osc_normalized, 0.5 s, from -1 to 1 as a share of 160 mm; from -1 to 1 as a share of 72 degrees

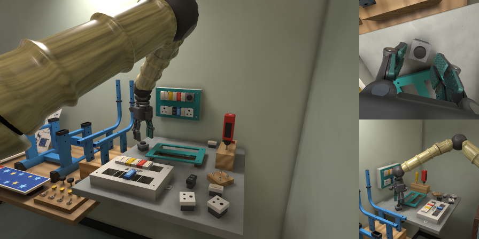R 793 15 77, 0 0 -100, 95 -33 0, 58. Base. Camera 104 -576 394, 84 48 -25, 50 -87 3

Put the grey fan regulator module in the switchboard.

[0.001, 0.007, -0.210, 0.000, 0.000, 0.000, -0.03, 0.000, 0.000, 0.000]
